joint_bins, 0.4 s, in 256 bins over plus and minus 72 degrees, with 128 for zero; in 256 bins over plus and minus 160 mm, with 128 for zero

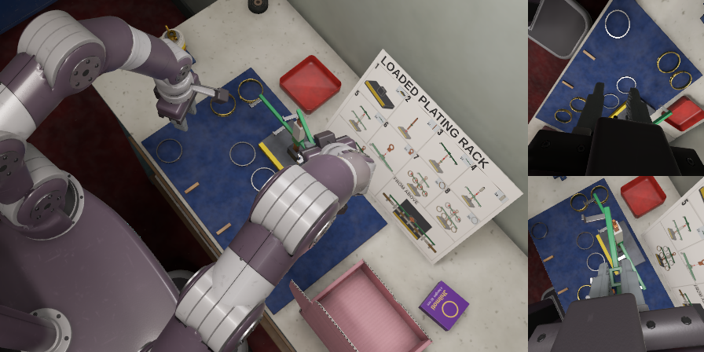R joints -11 53 -4 101 -109 -31 56, 534 12 287, 19 54 -82, 95 -32 1, 16. L joints 10 0 68 85 1 28 108, 375 245 251, 0 -1 -100, 88 48 0, 32. Torso joints 888. Base. Camera 165 -273 1387, 21 26 -94, 78 -62 1

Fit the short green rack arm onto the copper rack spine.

117 149 120 95 99 111 149 1 128 128 128 128 128 128 128 86 128 128 128 128
